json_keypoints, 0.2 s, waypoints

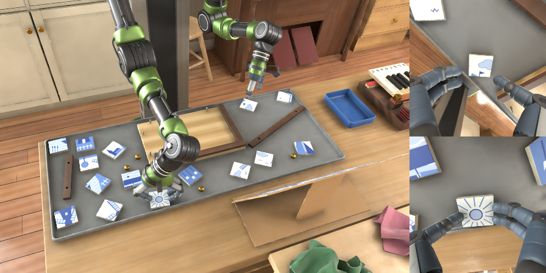R 686 -222 777, 0 0 -100, 14 99 0, 45, tips 0 -31 129, 12 31 131, -12 31 131. L 376 235 833, 0 0 -100, 72 -70 0, 50, tips 0 34 131, 12 -33 132, -12 -33 132. Base. Camera 1275 -334 1704, -63 26 -73, 35 94 4
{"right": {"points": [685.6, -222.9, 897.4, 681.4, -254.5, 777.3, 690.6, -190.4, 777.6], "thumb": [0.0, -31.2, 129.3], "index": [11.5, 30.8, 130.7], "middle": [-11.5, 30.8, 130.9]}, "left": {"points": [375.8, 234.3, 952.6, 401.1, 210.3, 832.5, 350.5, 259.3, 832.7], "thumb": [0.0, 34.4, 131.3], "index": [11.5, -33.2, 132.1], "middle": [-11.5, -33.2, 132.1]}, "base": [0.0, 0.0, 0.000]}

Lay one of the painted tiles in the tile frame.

{"right": {"points": [686.0, -222.2, 902.5, 682.8, -246.6, 782.4, 689.9, -196.8, 782.6], "thumb": [0.0, -21.2, 125.3], "index": [11.5, 24.8, 128.7], "middle": [-11.5, 22.7, 127.9]}, "left": {"points": [375.9, 234.3, 952.4, 401.0, 210.3, 832.3, 350.5, 259.3, 832.5], "thumb": [0.0, 34.4, 131.1], "index": [11.5, -33.4, 131.8], "middle": [-11.5, -33.4, 131.8]}, "base": [-0.1, 0.1, 0.000]}
